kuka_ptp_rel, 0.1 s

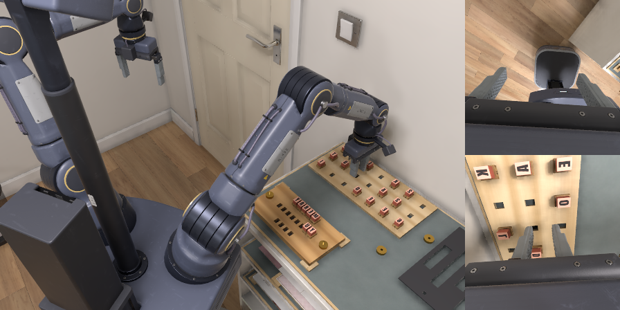R joints 10 45 -26 73 0 56 92, 523 -443 67, 0 0 -100, -86 50 0, 29. L joints -17 9 2 91 -19 87 21, 405 186 332, 0 0 -100, 0 -100 0, 110. Torso joints 503. Base. Camera -423 -508 984, 65 33 -68, 41 -91 -5

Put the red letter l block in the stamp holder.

R: PTP_REL {A1 1.27, A2 3.36, A3 0.43, A4 -6.69, A5 0.63, A6 3.23, A7 0.06}
